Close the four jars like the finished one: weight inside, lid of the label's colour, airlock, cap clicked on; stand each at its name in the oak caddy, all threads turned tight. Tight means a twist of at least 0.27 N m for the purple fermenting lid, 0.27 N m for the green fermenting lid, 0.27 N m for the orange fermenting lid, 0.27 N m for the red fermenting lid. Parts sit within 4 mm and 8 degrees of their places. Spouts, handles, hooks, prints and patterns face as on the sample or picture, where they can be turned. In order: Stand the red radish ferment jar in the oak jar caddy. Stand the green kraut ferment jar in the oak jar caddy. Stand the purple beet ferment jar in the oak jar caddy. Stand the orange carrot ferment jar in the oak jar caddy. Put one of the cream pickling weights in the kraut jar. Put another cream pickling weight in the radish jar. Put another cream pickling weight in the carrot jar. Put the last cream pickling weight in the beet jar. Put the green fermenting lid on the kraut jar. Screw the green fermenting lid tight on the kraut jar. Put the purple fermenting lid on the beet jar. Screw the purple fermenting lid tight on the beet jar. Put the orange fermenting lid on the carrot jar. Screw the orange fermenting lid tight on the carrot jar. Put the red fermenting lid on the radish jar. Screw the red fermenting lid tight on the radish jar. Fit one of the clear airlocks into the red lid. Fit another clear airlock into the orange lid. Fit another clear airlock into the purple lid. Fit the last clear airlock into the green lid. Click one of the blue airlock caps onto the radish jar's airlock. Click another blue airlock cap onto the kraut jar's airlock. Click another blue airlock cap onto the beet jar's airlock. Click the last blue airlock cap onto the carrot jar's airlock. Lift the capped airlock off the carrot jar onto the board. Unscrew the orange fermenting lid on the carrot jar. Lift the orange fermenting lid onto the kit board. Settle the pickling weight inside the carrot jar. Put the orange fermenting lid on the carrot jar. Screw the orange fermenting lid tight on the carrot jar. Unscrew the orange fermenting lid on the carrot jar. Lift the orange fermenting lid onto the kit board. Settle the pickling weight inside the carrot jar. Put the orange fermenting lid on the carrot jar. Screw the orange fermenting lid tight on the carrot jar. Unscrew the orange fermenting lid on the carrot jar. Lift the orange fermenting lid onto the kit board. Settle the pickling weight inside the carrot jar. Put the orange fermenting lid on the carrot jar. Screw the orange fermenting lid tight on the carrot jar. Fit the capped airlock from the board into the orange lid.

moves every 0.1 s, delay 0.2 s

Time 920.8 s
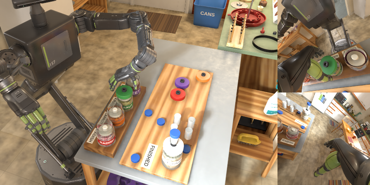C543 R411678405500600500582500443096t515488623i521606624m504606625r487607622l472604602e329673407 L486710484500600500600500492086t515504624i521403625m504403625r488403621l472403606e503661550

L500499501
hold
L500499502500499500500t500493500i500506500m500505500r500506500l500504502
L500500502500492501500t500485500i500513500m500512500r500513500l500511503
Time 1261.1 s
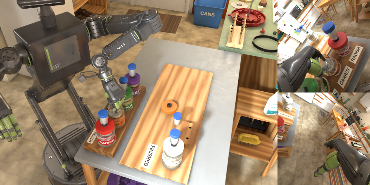C543 R391679400500600500565500424096t515488623i521606624m504606625r487607622l472604602e313674422 L476719456500600500435500576010t515470623i516436625m506455563r490457556l478458551e516647522

L500493501e498493501
L500490501t500506501i499492501
L500485502
L500481502t500502500i499499500
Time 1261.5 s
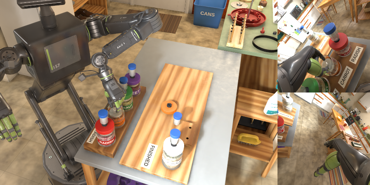C543 R391679400500600500565500424096t515488623i521606624m504606625r487607622l472604602e313674422 L476717456500600500435500576016t515475625i515431625m506455563r490457556l478458551e516645522

L500480502t500496499i500503499m500501511r500503510l501503509
L500485501t501490498i502509498m500501510r500502509l501502508
L500492501t500497500i501505500m500501509r500501508l501501507
Lt500498500i501503500m500500503r500500502l500500502
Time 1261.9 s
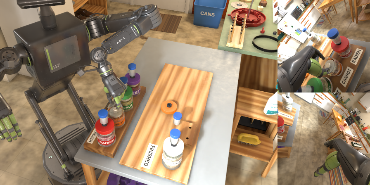C543 R391679400500600500565500424096t515488623i521606624m504606625r487607622l472604602e313674422 L476710456500600500435500576020t515477625i514428625m506456565r490458558l478460553e516642525

Lt499502501i499500501m500500502r500500501
hold
Lt500502500i499498500
Lt500510501i500489502m499501509r500501504l501500501
Lt500521502i500478502m498489532r499498527l501502514
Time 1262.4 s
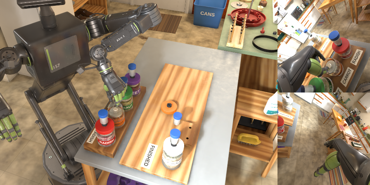C543 R391679400500600500565500424096t515488623i521606624m504606625r487607622l472604602e313674422 L476708456500600500435500576014t515473625i515433626m506457574r490460566l478461559e515641525

Lt500532500i504470500m497460547r497473551l499490538
Lt501526498i503480498m498440538r497440548l494458546
Lt500518497i505484497m500450517r499443526l492438528
Lt500509498r500461504l495450505
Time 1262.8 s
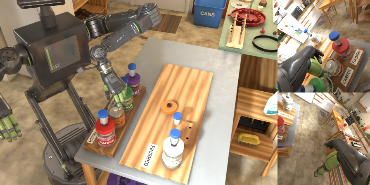C543 R391679400500600500565500424096t515488623i521606624m504606625r487607622l472604602e313674422 L476708456500600500435500576065t515500626i517405627m504434618r488447609l479459589e515641525

Lm500491499r500485498
Lr500492499l500491496
L501492501t500497501i501503501m500503500r500501499l500498499
L501480502r500503500
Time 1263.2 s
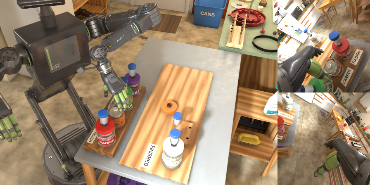C543 R391679400500600500565500424096t515488623i521606624m504606625r487607622l472604602e313674422 L476708456500600500435500576096t515512623i521395624m504395625r487396622l472400605e515641525

L505466503500499500500i500503501e497482514
L512454506500497500500e496478521
L523456511500493500500
L536470516500489500500
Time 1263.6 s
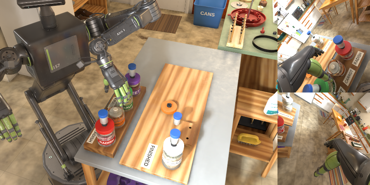C543 R391679400500600500565500424096t515488623i521606624m504606625r487607622l472604602e313674422 L477698457500600500434500575096t515509624i521398625m504398625r487397622l472399604e515637528

L546489518500486500500
L550504520500485500500
L549515520500485500500e510513526
L548518519500485499500
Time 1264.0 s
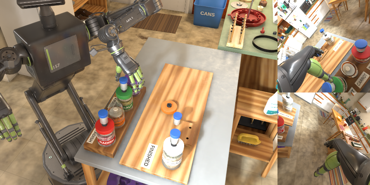C543 R391679400500600500565500424096t515488623i521606624m504606625r487607622l472604602e313674422 L493688463500600500422500562095t515509624i521398625m504398625r487398622l472399604e517634541

L547517519500485499500
L548518520500485500500
L547520519500485500500
L546523518500486499500e505515518
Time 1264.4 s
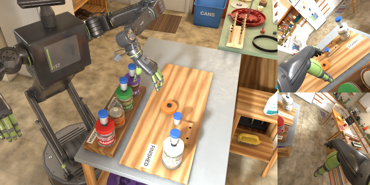C543 R391679400500600500565500424096t515488623i521606624m504606625r487607622l472604602e313674422 L514696471500600500410500543095t515509624i521398625m504398625r487398622l472399604e521641552

L542530517500487499500e504515513
L536537515499489500500e504517509
L528544512500491500500
L520548508500494499500
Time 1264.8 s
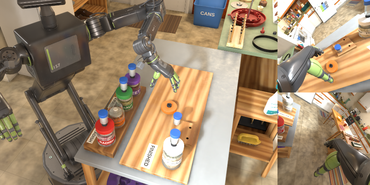C543 R391679400500600500565500424096t515488623i521606624m504606625r487607622l472604602e313674422 L533708479500600500403500524095t515509624i521398625m504398625r487398622l472399604e524648559

L511544505500496499500
L505531503
L501518501
L499509501
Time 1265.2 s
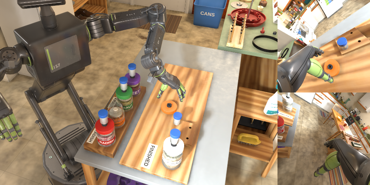C543 R391679400500600500565500424096t515488623i521606624m504606625r487607622l472604602e313674422 L541728482500600501401500516095t515509624i521398625m504398625r487398622l472399604e526658559

L499503501
hold
hold
hold
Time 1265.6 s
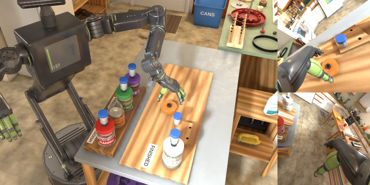C543 R391679400500600500565500424096t515488623i521606624m504606625r487607622l472604602e313674422 L541731482500600500401500516095t515509624i521398625m504398625r487398622l472399604e526659558

hold
hold
L499499501
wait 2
L498507500
L497516499e501503494
L498519500
L499518500
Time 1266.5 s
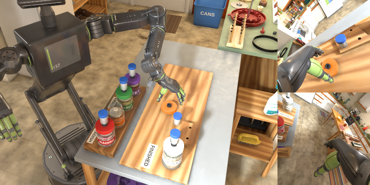C543 R391679400500600500565500424096t515488623i521606624m504606625r487607622l472604602e313674422 L541732482500600500401500516095t515509624i521398625m504398625r487398622l472399604e526660558

L500517501
L500513501
L499507501
L499502501
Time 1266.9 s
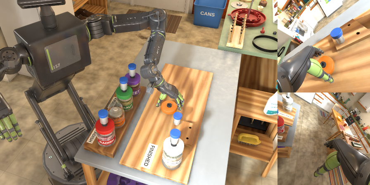C543 R391679400500600500565500424096t515488623i521606624m504606625r487607622l472604602e313674422 L540741481500600501401500516095t515509624i521398625m504398625r487398622l472399604e527663555

hold
hold
Lt500488500i500512500m500511500r500512500l500509504
hold
Lt500490500i500509500m500510500r500510500l500508503
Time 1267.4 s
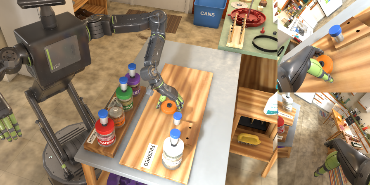C543 R391679400500600500565500424096t515488623i521606624m504606625r487607622l472604602e313674422 L540743481500600500401500516095t515509624i521398625m504398625r487398622l472399604e527664555

Lt500490501m500503500
Lt501471499i500512501m500507500
Lt502454492i500521499m500513498
L500492501t502452490i499524498m500516498r501507500
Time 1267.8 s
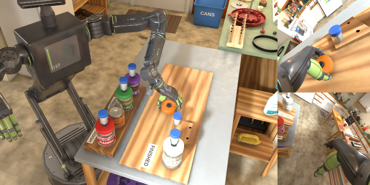C543 R391679400500600500565500424096t515488623i521606624m504606625r487607622l472604602e313674422 L540743481500600500401500516074t516497625i521410626m504408626r487410622l472409608e527664555

L499480501t502452488i499527497m501519497r501509500l500502501
L496465500500499500500t501454488e498484505
L490453498t501455489i499525498e497478504
L481450494500497500500t500458490i499523498m501517498e496476495
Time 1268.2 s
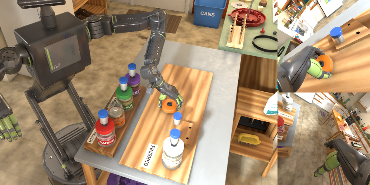C543 R391679400500600500565500424096t515488623i521606624m504606625r487607622l472604602e313674422 L540739481500600500401500516069t517493625i521411626m504407625r487409622l472409608e527662556

L472453489500495500500t499464494i499519499m500513499r501507500
L463461485500494500500t498473497i499514500m500511500r501505500
L455470482500493500500t498481499i499509500m500508500r501503500
L450479480500493500500t497488500i500506500m501507500r501502500e489481456
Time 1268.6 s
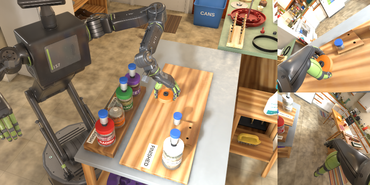C543 R391678400500600500565500424096t515488623i521606624m504606625r487607622l472604602e313674422 L533719478500600500401500512069t517494625i521411626m504407625r487410622l472411609e525653554

L449486480500492501500t498488500i500505500m501508500r501503500e485483451
L448489480500492501500t499479499i500509500m501509499r500504500e481484450
L447489479500492500500t501466496i499515500m500512499r500505500e474479449
L448489480500492500500t502463495i499516499m500513499r500506500e466472452
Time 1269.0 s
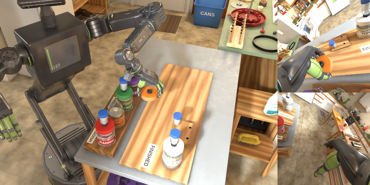C543 R391679400500600500565500424096t515488623i521606624m504606625r487607622l472604602e313674422 L512709469500600500400500501071t515496625i521412626m504408626r488410622l472411609e521645536

L450489481500492501500i499517499l501501500e461472456
L455490483500493501500t501465495i499516499e460474463
L464493486500494500500t501467495i499515499l500501500e467483472
L475499491500496500500t501468496i499514499e478495479
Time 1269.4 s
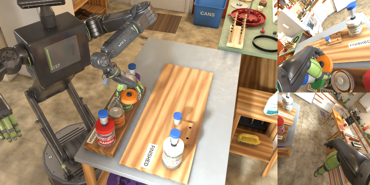C543 R391679400500600500565500424096t515488623i521606624m504606625r487607622l472604602e313674422 L487705459500600500401500487069t515495625i521413626m504408625r487410622l473412609e503632512

L485506495500498501500t500471497i499513500m501512499r501505500e488503485
L493508498500499501500t499475498i499511500m501511499
L498507500t499477498i499510500m501510499r501504500
Lt499479498
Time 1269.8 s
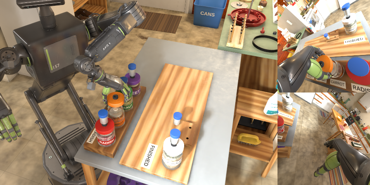C543 R391679400500600500565500424096t515488623i521606624m504606625r487607622l472604602e313674422 L477705455500600500402500482070t516495625i521412626m504408625r487410622l472413609e496631505

L499501502i499509500
Lt499479499m500509499
Lt499480499i499508500
Lt499481500i500507500m501508500r501503500
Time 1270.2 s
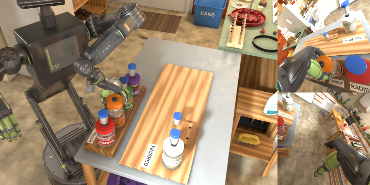C543 R391679400500600500565500424096t515488623i521606624m504606625r487607622l472604602e313674422 L477707454500600500402500481070t516495625i521412626m504408625r487410622l472413609e496632505

Lt499482500
hold
L501499502t499478499i499509500m500509499
Lt500472497i499512500m500511499r501504500
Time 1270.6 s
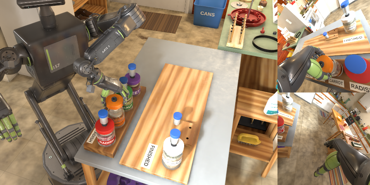C543 R391679400500600500565500424096t515488623i521606624m504606625r487607622l472604602e313674422 L477707454500600500402500482071t515496625i521412626m504408626r487410622l472413609e496632505

L501499502t500470497
Li499513500
Lt500473497i499512499
L500500501t500475498i499511500
L500507499
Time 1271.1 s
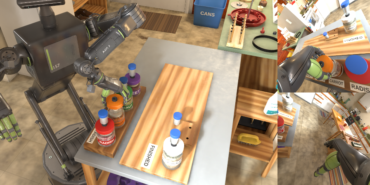C543 R391679400500600500565500424096t515488623i521606624m504606625r487607622l472604602e313674422 L477707455500600500402500482070t515495625i521412626m504408625r488410622l472413609e497632505

L500514498t500477498i499509500m501510499r500504500
L501515499t500478499
L501513501t500479499
L500511502i499509500
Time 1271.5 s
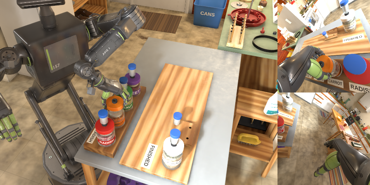C543 R391679400500600500565500424096t515488623i521606624m504606625r487607622l472604602e313674422 L477710454500600500402500482070t515495625i521412626m504408625r488410622l472413609e497634503

L500509502
hold
L500501502
hold
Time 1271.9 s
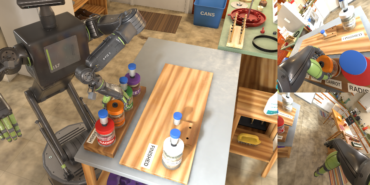C543 R391679400500600500565500424096t515488623i521606624m504606625r487607622l472604602e313674422 L477716454500600500402500482070t516496625i521412626m504409625r487411622l472413609e497637502

Lt499477499m500509500
L500500502500501500500
L499501501500508500500
L499501501500518501500
L498501502500529501500t498476498i500510500r501504500
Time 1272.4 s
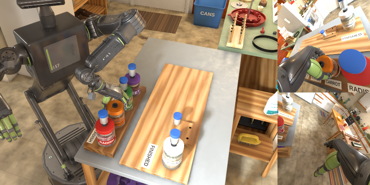C543 R391679400500600500565500424096t515488623i521606624m504606625r487607622l472604602e313674422 L477716454501600500401501483070t516496625i521412626m504409625r487411622l472413609e497637501

L497501502500537500500e513494518
L496501503500541500500
L496501504500542501500
L497501504500542501500t498478499i499508500e522500531
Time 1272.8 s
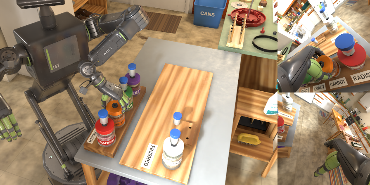C543 R391679400500600500565500424096t515488623i521606624m504606625r487607622l472604602e313674422 L476716454501600500404501528070t516496625i521413626m504409625r487411622l472413609e501635507

L497501505500543500500t498479499m501509499e522502533
L498501505500543500500t497480499i499507500m501508499e523506536
L498501506501542501500r501503500e522509537
L499501506501542501500e518509536
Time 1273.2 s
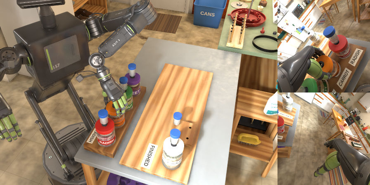C543 R391679400500600500565500424096t515488623i521606624m504606625r487607622l472604602e313674422 L474716455501600500438501579070t516496625i521412626m504409625r487411622l472413609e509635519

L500501506500542500500e515507534
L500501506500538500500e510504526
L500501506501535500500e503497517
L501501506501532501500t498482499e500495511
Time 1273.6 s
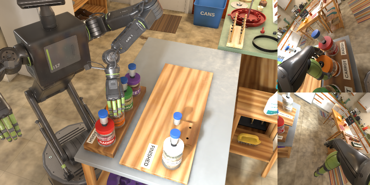C543 R391679400500600500565500424096t515488623i521606624m504606625r487607622l472604602e313674422 L474716457501600500500500600070t516495625i521412626m504408625r488410621l472413609e518638536

L502501505500530501500e507511510
L502501504500529500500e515532509
L502500504500530500500e518548506
L503500504501534500500e515551500
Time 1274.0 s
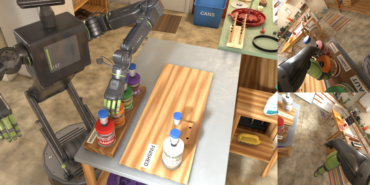C543 R391679400500600500565500424096t515488623i521606624m504606625r487607622l472604602e313674422 L474716458501600499543500590071t515496625i521412626m504408625r488410621l472413609e521643541

L504500504501538500500t499482499i500507500
L504500504501540500500t499483499
L504500504501541500500
L504500503501542500500t499485500i499506500m500508500
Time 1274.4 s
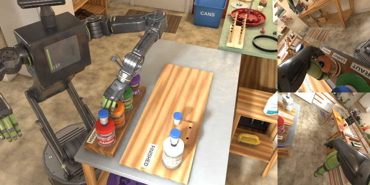C543 R391679400500600500565500424096t515488623i521606624m504606625r487607622l472604602e313674422 L475716459501600500579500562070t515495625i521412626m504408625r488410621l472413609e525657541

L505500502500542500500t499486500i499505500r500503500e492508469
L505500502500542500500t499487500m501507500
L505500501500542499500m501507500
L504500500500542499500t498486500e484501464
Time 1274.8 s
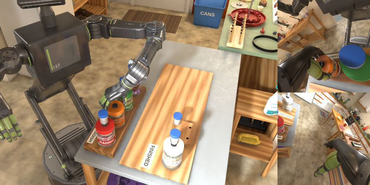C543 R391679400500600500565500424096t515488623i521606624m504606625r487607622l472604602e313674422 L477716460500600499600501505071t516496625i521412626m504408625r487410621l472413609e523664530

L504500500500539499500e483495467
L503500500500531499500e485493474
L502500500500521499500
L501500501500511499500t498484500
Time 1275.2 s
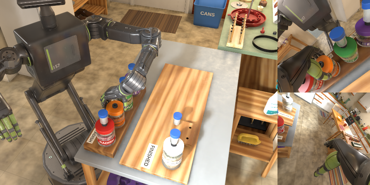C543 R391679400500600500565500424096t515488623i521606624m504606625r487607622l472604602e313674422 L478717459499600500586501448071t515496625i520412625m504408625r487411621l472413609e517665516

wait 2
Lt499490500i500504500m500505500
Lt500498500i500501500m500501500r500501500
Lt500502500i500498500m500498500r500498500l500498500
Lt500503500i500496500m500496500r500496500l501499500
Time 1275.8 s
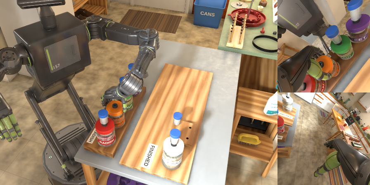C543 R391679400500600500565500424096t515488623i521606624m504606625r487607622l472604602e313674422 L479717459500600500577500437072t515497624i521412625m504408625r487411621l472413609e514664511

Lt500505500i500492500m500494500r500492500l500494498
Lt500505500m500496500l500492497
Lt500503500m500499500
Lr500499500l500496498
hold
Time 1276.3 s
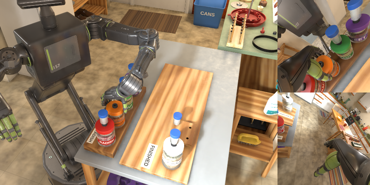C543 R391679400500600500565500424096t515488623i521606624m504606625r487607622l472604602e313674422 L479717459500600500577500437084t515502624i521404626m504403625r487403621l472406608e514664511

hold
L501497501
L501495501
L500491501500499500500
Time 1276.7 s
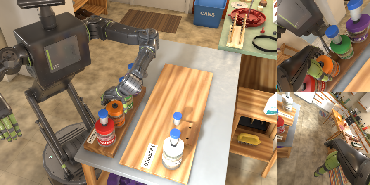C543 R391679400500600500565500424096t515488623i521606624m504606625r487607622l472604602e313674422 L479717459500600500577500437085t515503624i521404625m504403625r487402621l473405607e514664511

L499487502500494500500
L499485501500489500500
L496488496500486500500
L495492493500487500500
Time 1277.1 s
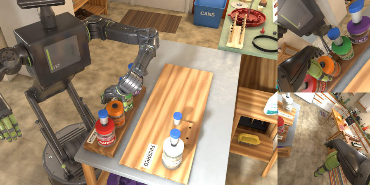C543 R391679400500600500565500424096t515488623i521606624m504606625r487607622l472604602e313674422 L479713459500600500581500441085t515503624i521404625m504403625r487402621l473406607e515662513

L496496496500492500500
hold
hold
L499500500499491500500t500498500i500502500m500503500r500503500l499502501e503496506
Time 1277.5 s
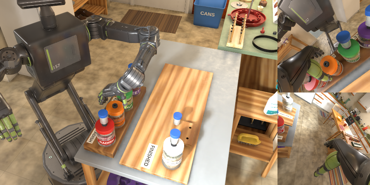C543 R391679400500600500565500424096t515488623i521606624m504606625r487607622l472604602e313674422 L477710457500600500589500454085t515503624i521404625m504403625r487402621l473406607e515662513

L498500498499479500500t500488500i500512500m500512500r500513500l500506502
L498499499500467500500m500512500
L499499500500459501500t500489500i500510500m500510500r500506500l500506501e515497532
L500499501499454501500t500489500i500505500m500503500r500504500l500504500
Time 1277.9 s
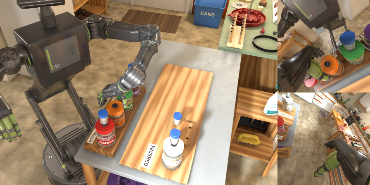C543 R391679400500600500565500424096t515488623i521606624m504606625r487607622l472604602e313674422 L476710456501600500595499468077t515500625i521408626m504408625r487407621l472408608e517661516

L501499502499453500500t500498500i500502500m500502500e513489541
L500499502499453500500t500488499i500507500m500505500
L499499502499454501500t500502500i501500500m500501500e504479533
L499500501499458501500
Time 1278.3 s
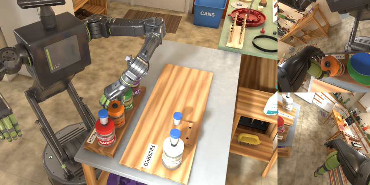C543 R391679400500600500565500424096t515488623i521606624m504606625r487607622l472604602e313674422 L477710456500600500595500532054t515486625i521418626m504416625r487416621l473415609e523658531

L500499501500462500500i500497500e493465515
L500499501500464500500e487458508
L500499501499467501500
L499500502499469501500e487472498
